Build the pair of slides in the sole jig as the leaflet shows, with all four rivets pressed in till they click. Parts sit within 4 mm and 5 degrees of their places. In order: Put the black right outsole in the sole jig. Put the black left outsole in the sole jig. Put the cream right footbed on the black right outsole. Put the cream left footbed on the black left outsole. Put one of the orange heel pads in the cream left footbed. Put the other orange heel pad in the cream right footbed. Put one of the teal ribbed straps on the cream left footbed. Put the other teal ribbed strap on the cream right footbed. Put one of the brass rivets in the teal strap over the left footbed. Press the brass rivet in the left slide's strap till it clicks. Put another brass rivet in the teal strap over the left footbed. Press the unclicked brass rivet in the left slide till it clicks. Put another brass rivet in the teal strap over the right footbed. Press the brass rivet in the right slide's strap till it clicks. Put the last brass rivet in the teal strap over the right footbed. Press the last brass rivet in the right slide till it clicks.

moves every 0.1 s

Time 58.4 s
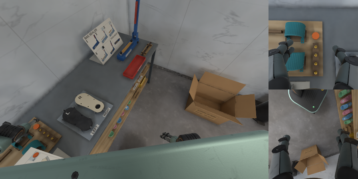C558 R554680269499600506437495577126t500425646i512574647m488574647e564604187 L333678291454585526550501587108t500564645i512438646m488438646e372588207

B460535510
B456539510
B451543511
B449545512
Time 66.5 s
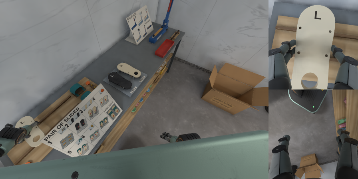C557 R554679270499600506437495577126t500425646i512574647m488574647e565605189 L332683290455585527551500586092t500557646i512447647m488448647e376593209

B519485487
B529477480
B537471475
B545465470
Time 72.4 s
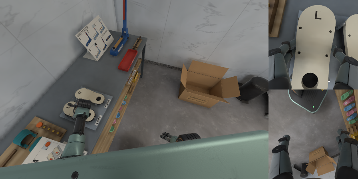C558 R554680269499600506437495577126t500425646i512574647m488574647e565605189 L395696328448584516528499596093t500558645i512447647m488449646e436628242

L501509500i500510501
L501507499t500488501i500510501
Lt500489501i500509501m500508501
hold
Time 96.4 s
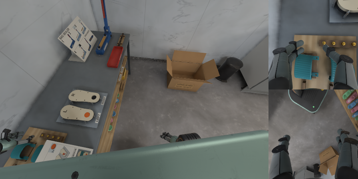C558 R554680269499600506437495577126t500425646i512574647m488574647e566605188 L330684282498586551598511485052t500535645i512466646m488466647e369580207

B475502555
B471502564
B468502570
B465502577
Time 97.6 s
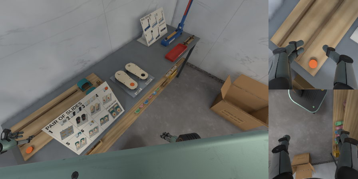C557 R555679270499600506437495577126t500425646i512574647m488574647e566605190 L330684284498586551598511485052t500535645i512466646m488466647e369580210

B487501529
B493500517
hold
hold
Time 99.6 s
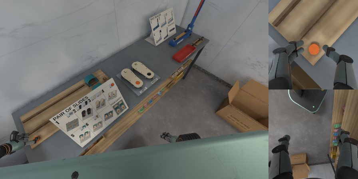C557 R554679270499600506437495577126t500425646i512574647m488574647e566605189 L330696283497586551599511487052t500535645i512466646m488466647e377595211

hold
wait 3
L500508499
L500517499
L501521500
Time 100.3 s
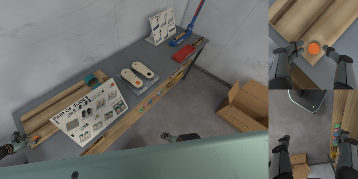C557 R554679270499600506437495577126t500425646i512574647m488574647e566605189 L329699283497586551599511487052t500535645i512466646m488466647e379598214

L501517500
L501510500
hold
hold
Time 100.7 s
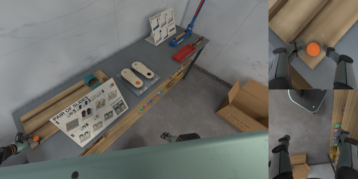C557 R554680270499600506437495577126t500425646i512574647m488574647e565605189 L329704283497586551599511487051t500534645i512466646m488466647e381602218

Lt500496500i500504500m500504500
Lt500488500i500512500m500512500
Lm500512500
Lt500499500i500501500m500501500
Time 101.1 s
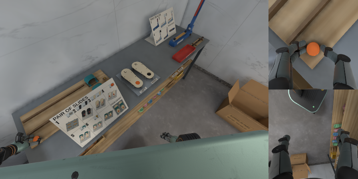C557 R554680270499600506437495577126t500425646i512574647m488574647e565605189 L329704283497586551599511487035t500527645i512475646m488474647e381602218

Lt500497499i500502499m500503499
Lt500493498i500504499m500507498
Lt500490497i500507498m500509497
hold
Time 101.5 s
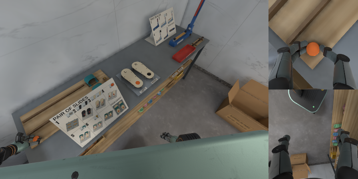C557 R554679270499600506437495577126t500425646i512574647m488574647e565605189 L329704283497586551599511487032t500525645i512478645m488474647e381602218

Lt500494499i500502500m500508499
Lt500498500i500498501m500506499
hold
L501498500
L501492500t500497499
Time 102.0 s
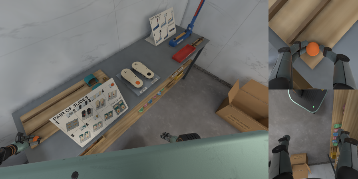C557 R554679270499600506437495577126t500425646i512574647m488574647e565605189 L329704283497586551599511487032t500525645i512479646m488473647e381602218

L500485500t500496499m500507499
L500477500
L501474500
L502473500
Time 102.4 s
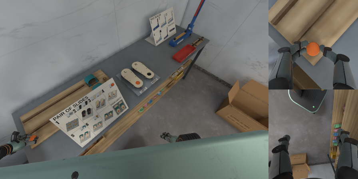C557 R554679270499600506437495577126t500425646i512574647m488574647e566605189 L329696283496586551599512487032t500525645i512479646m488474647e377595212

L502476500
L501485501
L501494501
hold
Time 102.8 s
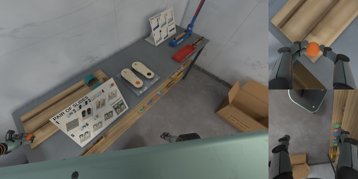C557 R554679270499600506437495577126t500425646i512574647m488574647e566605189 L330690283497586551599511487032t500525645i512479646m488474647e373588209

hold
R501499500 L501498500
R501495500e499495500 L501494500e500496500
R501487500e499487500 L501486500e501488500
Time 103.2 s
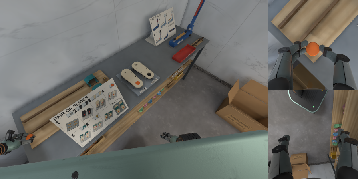C557 R554679270499600506437495577126t500425646i512574647m488574647e566606189 L330689283497586551599511487032t500525645i512479646m488474647e373588209

R501482500e499481500 L501481500e501483501
R501483500e499482500 L501482500e501484500
R501489500e499489500 L501488500e501490500
hold
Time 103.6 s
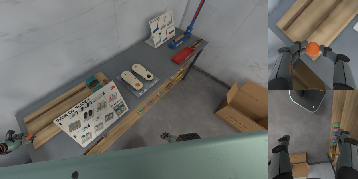C557 R554680270499600506437495577126t500425646i512574647m488574647e565605189 L329690283497586551599511487032t500525645i512479646m488474647e373588209

hold
R501500500
L501499500
hold
B503499496
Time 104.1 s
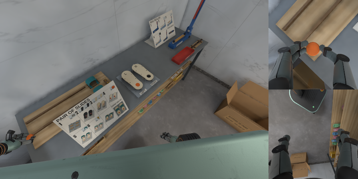C557 R554679270499600506437495577126t500425646i512574647m488574647e566605189 L330690283497586551599511487032t500525645i512479646m488474647e373588209

B510495486
B520489471
B531484456
B540479443
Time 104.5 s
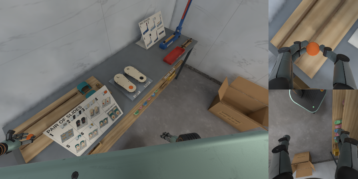C557 R555679271499600507437494577126t500425646i512574647m488574647e567605192 L330690285497585552599511487032t500525645i512479646m488474647e374588212

B546475434
B549472429
B550471426
B547473430
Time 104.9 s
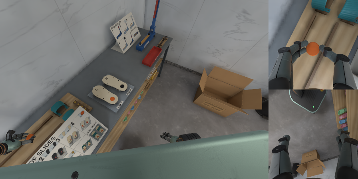C558 R555680269499600506437495577126t500425646i512574647m488574647e567605187 L330690282497586551599511487032t500525645i512479646m488474647e373588201

B544476435
B537480445
B530484455
B520489471
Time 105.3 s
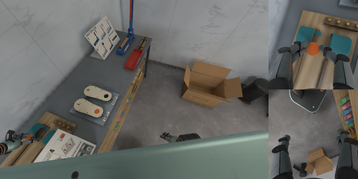C558 R554680269499600506437495577126t500425646i512574647m488574647e565605187 L329690282497586551599511487032t500525645i512479646m488474647e372588204

B509495486
L500498496
hold
hold
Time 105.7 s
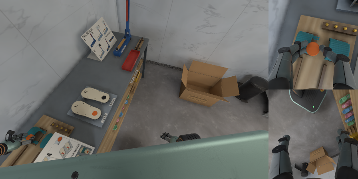C557 R554679270499600506437495577126t500425646i512574647m488574647e566604190 L329690283497586551599511487032t500525645i512479646m488474647e373588210

hold
hold
hold
hold
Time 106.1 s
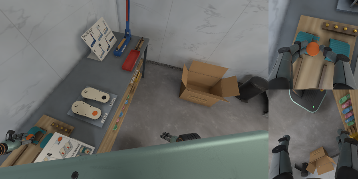C558 R554680269499600506437495577126t500425646i512574647m488574647e566605189 L330690283497586551599511487032t500525645i512479646m488474647e373588208

hold
hold
L513496509
L526493520500501500500
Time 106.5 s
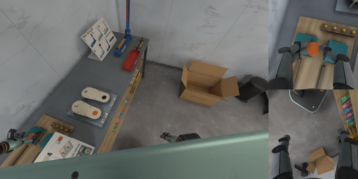C557 R554679270499600506437495577126t500425646i512574647m488574647e566605190 L331689284497586551599511487032t500525645i512479646m488474647e373588209

L537490528500502500500
L542490531500502500500
L544491533500502500500
L544493534500502500500
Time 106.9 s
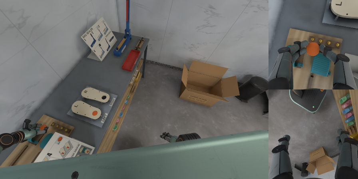C557 R554680270499600506437495577126t500425646i512574647m488574647e566605189 L348686297498586551598511484032t500525645i512479646m488474647e373588208

L543494532500502500500
L544494533500503500500
L543495532500503500500
L545496534500503500500
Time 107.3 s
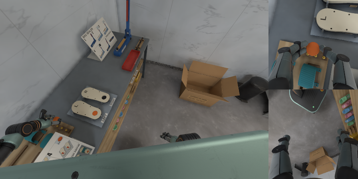C557 R554679270499600506437495577126t500425646i512574647m488574647e565605189 L368684312500586551597511480032t500525645i512479646m488474647e381599211

L545497534
L544497533500502500500
L544498532500503500500
L543500532500503500500
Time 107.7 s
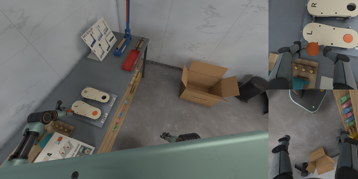C557 R554679270499600506437495577126t500425646i512574647m488574647e565605189 L386683326502586551597512477032t500525645i512479646m488474647e394614218

L544501533500503500500
L543501533500503500500
L544502533500503500500
L544503533500503500500
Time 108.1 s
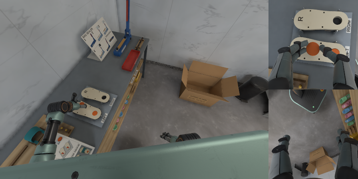C558 R554680270499600506437495577126t500425646i512574647m488574647e565605189 L404685340504586551596511473032t500525645i512479646m488474647e412624231

L544505533501503500500
L543506532501503500500
L542508531500503500500
L542510531500503500500
